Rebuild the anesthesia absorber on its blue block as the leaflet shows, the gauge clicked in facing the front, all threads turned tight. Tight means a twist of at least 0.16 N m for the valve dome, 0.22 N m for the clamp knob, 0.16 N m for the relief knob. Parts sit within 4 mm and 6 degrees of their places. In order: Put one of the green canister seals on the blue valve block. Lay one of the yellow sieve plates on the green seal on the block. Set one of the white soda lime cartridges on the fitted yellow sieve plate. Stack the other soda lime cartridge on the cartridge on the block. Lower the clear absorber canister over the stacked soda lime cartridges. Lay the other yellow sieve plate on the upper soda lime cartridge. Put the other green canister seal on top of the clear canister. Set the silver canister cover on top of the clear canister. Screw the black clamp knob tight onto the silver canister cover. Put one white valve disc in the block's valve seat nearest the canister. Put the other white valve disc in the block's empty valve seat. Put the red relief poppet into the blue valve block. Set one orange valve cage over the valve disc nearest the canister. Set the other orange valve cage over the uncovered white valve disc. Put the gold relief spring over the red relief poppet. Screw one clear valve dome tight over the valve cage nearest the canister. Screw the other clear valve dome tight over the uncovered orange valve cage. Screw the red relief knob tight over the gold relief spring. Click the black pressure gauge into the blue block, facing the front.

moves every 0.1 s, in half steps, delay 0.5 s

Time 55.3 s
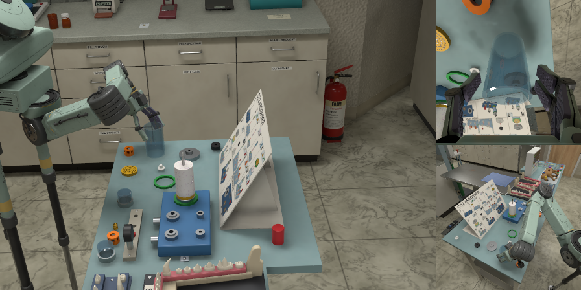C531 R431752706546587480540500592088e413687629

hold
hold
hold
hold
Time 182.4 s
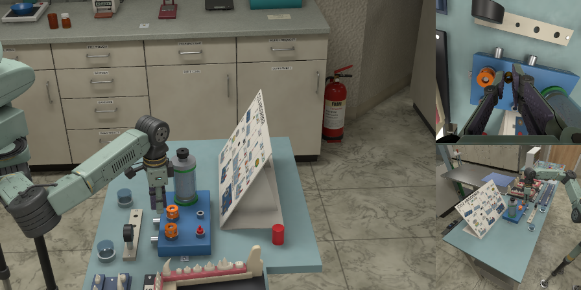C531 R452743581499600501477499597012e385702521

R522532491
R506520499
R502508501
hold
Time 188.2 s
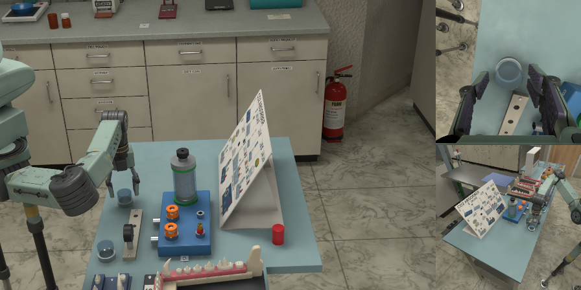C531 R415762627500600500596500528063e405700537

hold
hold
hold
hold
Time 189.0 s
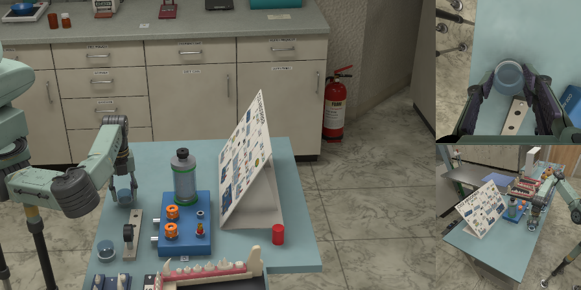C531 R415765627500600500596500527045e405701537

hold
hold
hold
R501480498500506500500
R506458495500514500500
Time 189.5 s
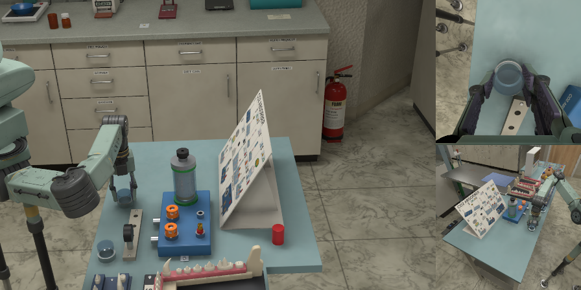C531 R415765627500600500596500527044e405701537

R530442477500524500500
R551438459500534500500
R559448452500550500500
R559460452498562499500e468478483
R561468449498568499500e482504484
R572468442500568500500e485510484
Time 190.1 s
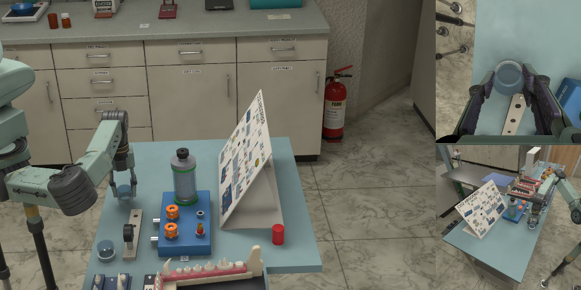C531 R416759626500600500598500521044e404699537

R578470436500570500500e481494488
R573472440498568499500
R565476447498568499500
R556482452498564499500
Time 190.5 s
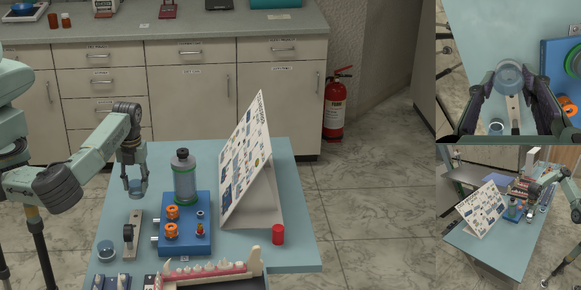C531 R428749616500600500599500483044e397694532

R554490455498548499500
R554494455498530499500
R539508469500518500500
R520518483500512500500
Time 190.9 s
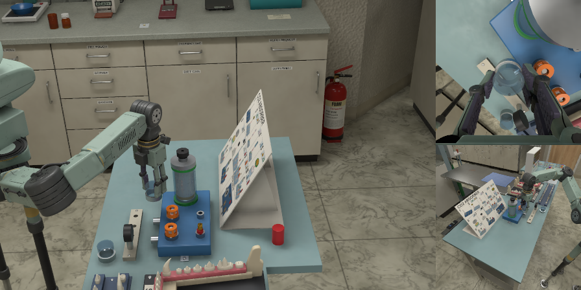C531 R444743603499600501578501438044e393694530

R506516495498508499500
hold
hold
hold
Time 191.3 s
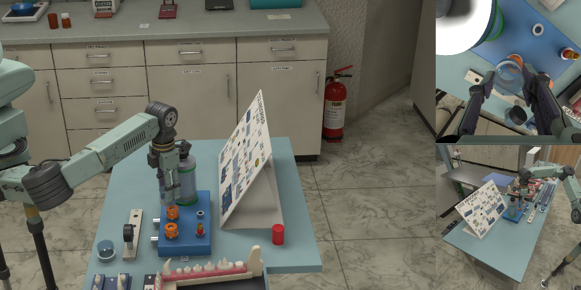C531 R455741594499600500556501417044e392691530

hold
R500504503
R500508503
R500510500
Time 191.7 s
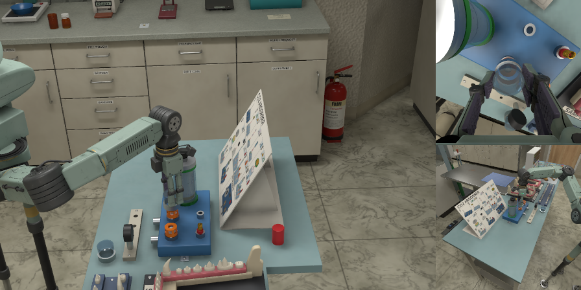C531 R456743593500600500551500414044e392691530

R500510500
R500510500
R500512500
R500510500
R500510500
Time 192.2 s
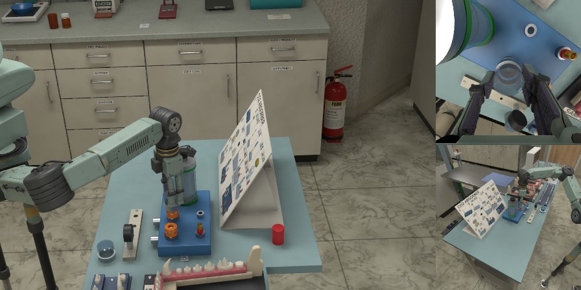C531 R457744593500600500551500414044e393692530

R500510500
R500510500
R500510500
R500510500
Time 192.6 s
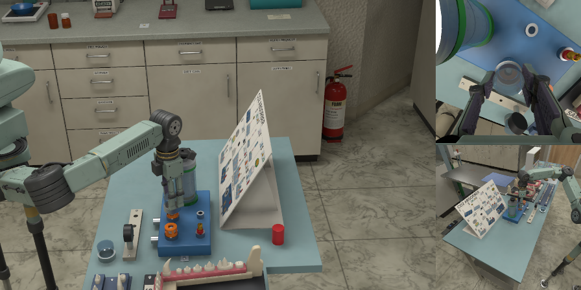C531 R457747593500600500551500414044e393693530

R500512500
R500512500
R500510500
R500508500
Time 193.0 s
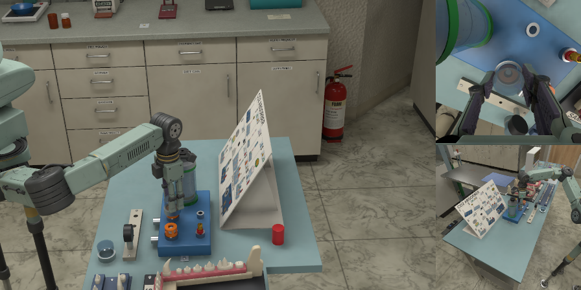C531 R457749593500600500551500414044e393694530

R500510500
R500510500
hold
hold
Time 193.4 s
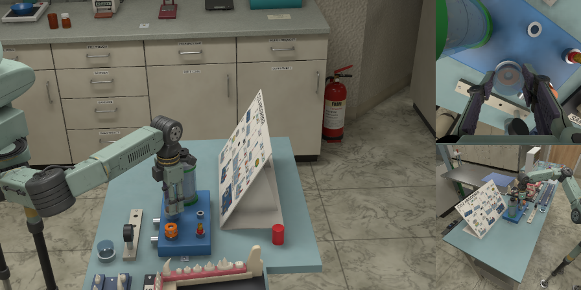C531 R457751593500600500551500414044e393695529

hold
R500500500501544498500e501508496
R500500500501590498500e501508496
R500500500500612500500e500500500
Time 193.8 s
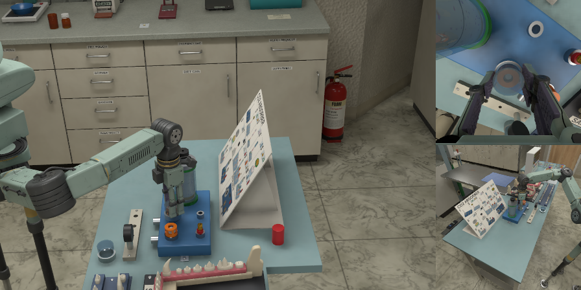C531 R457753593500600500551500414044e393696529

R500500500500614500500e500504500
R500500500500616500500
R500500500500616500500e503506500
R500500500500614500500e501504498
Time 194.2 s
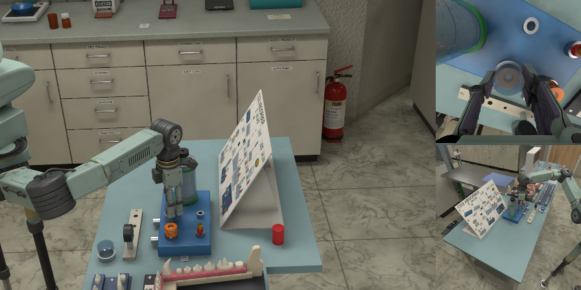C531 R457753593500600500532500405044e393696529

R500500500500614500500e503506500
R500500500500616500500e500500500
R500500500500616500500
R500500500500616500500
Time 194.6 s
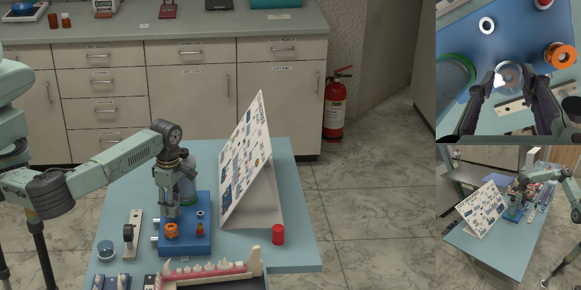C531 R457753593500600500453500412044e393696529

R500500500500610500500e491468508
R500500500500570500500
R500500500500526500500
hold
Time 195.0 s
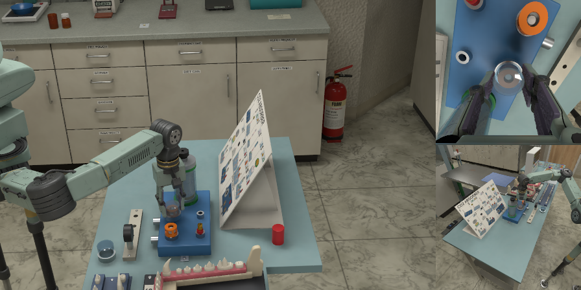C531 R457753593500600500404500473044e394697528

hold
R500500500500500500510
hold
hold
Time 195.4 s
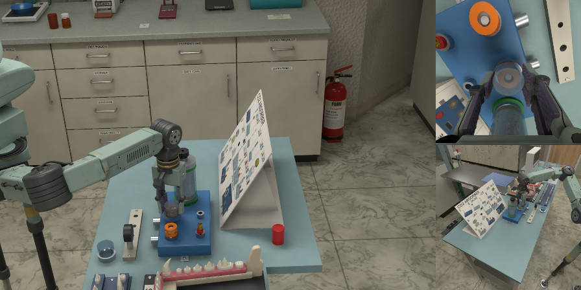C531 R457753593500600500406500535044e392691530

hold
R500500500500492500500
R500498500500456500500
R500496500500416500500
R500496500500394500500
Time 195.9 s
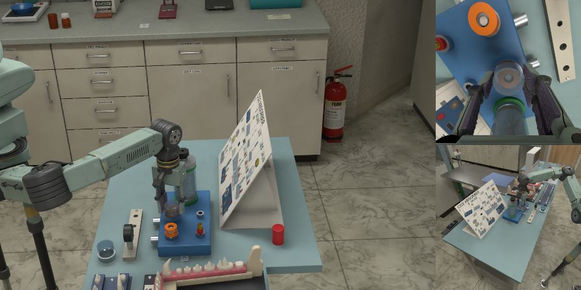C531 R457753593500600500406500535050e392691530

R502498501500390500500
R500500500500390500500e514538495
R500502500500386500500
R499502502500388500500
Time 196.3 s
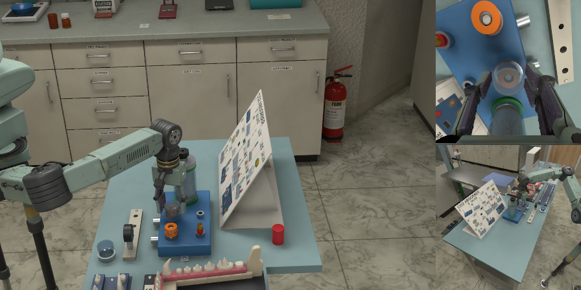C531 R457753593500600500403500524054e392692529

R499500502500390500500
R500500500500390500500
R500500500500390500500
R500500500500390500500e503506500
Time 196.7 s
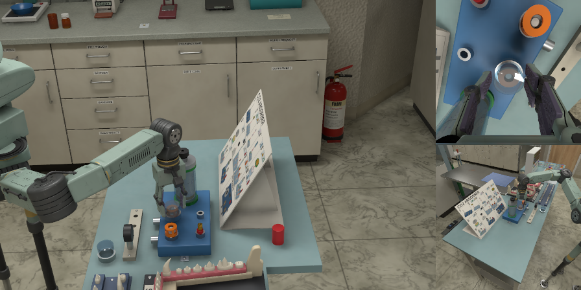C531 R457753593500600500414500449054e394699528

R500500500500396500487e500498500
R500500500498434499500
hold
R500500500500496500500
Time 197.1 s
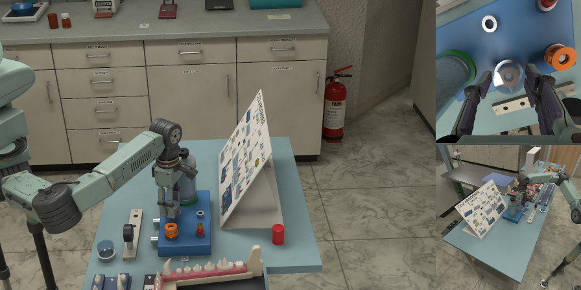C531 R457753593500600500477500403054e396706527

R500500500500508500500
R500500500500544500500
R500500500500584500500
R500500500500608500500
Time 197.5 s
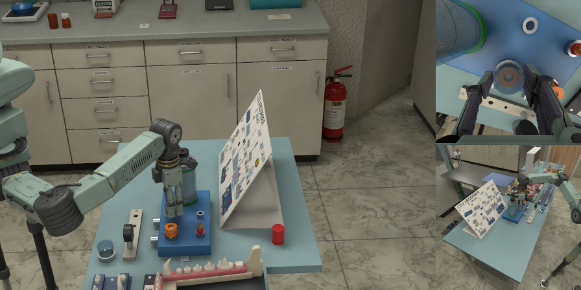C531 R456753593500600500543500410046e397707527

R500500500500610500500
R500500500500610500500
R500500500500610500500
R500500500500612500500
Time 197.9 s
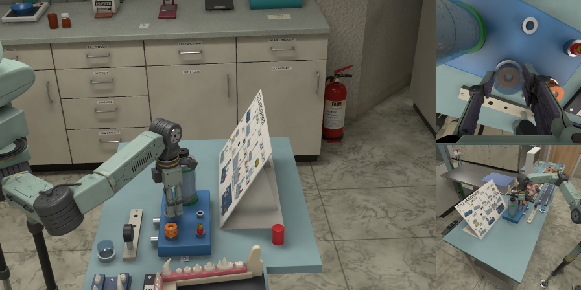C531 R457753593500600500533500406044e396706527

R500500500500612500500e499496502
R500500500500610500500e501504498
R500500500500610500500e499496502
R500500500500612500500e500500500
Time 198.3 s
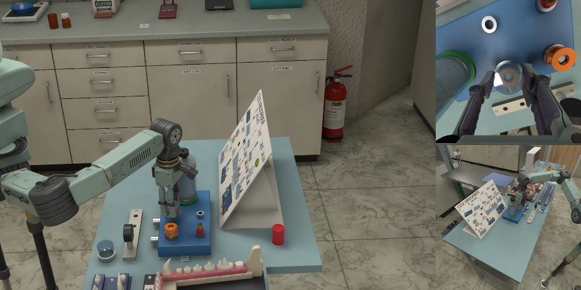C531 R457753593500600500458500409044e394699528

R500500500500604500500
R500500500500568500500e499494502
hold
R500500500500504500500
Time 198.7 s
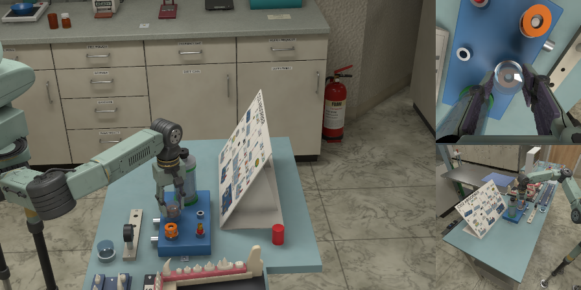C531 R457753593500600500406500467044e394696529

hold
hold
R500500500500500500510
hold
